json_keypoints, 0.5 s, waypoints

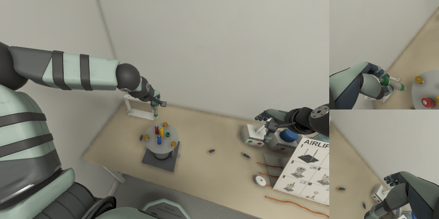R 455 -248 361, 1 0 -100, 100 0 1, 81, tips 13 -10 103, 18 89 104, 3 90 105, -11 90 102. L 495 173 320, 0 1 -100, -100 1 0, 16, tips 13 -26 104, 20 -55 105, 5 -54 105, -8 -36 47. Base. Camera 131 22 717, 66 19 -73, 28 -96 0
{"right": {"points": [454.0, -248.1, 480.6, 404.9, -247.8, 360.1, 505.5, -247.7, 361.1], "thumb": [12.5, -10.4, 103.3], "index": [17.8, 89.0, 104.3], "middle": [3.3, 89.6, 105.3], "ring": [-10.5, 89.9, 102.2]}, "left": {"points": [495.2, 172.0, 440.1, 477.3, 173.3, 320.1, 513.4, 172.9, 320.1], "thumb": [12.5, -25.6, 104.1], "index": [19.6, -54.8, 105.2], "middle": [4.8, -54.0, 104.7], "ring": [-8.2, -35.7, 47.3]}, "base": [0.0, 0.0, 0.000]}

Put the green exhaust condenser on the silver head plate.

{"right": {"points": [453.7, -248.8, 480.6, 404.7, -248.5, 360.1, 505.3, -248.4, 361.1]}, "left": {"points": [435.0, 94.6, 435.9, 423.9, 95.6, 316.0, 445.3, 95.4, 315.9], "thumb": [12.5, -36.6, 101.1], "index": [18.7, -48.3, 103.3], "middle": [4.7, -48.6, 102.6]}, "base": [0.2, 0.1, 0.000]}
